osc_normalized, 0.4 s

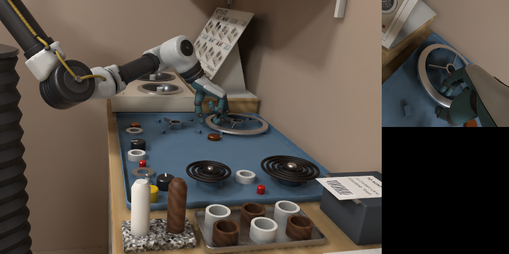R 505 -473 29, 0 0 -100, 75 -66 0, 26, tips 15 26 125, 23 67 125, 7 67 126, -10 40 66, -21 39 60. Base. Camera -422 -1060 369, 78 54 -32, 59 -81 6

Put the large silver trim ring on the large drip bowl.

[-0.003, -0.004, -0.018, 0.000, 0.000, 0.000, 0.83, 0.001, 0.028, 0.000, 0.000, -0.030, 0.000, 0.000, -0.036, 0.000, 0.000, 0.000, 0.000, 0.000, 0.000, 0.000, 0.000, 0.000, 0.000]
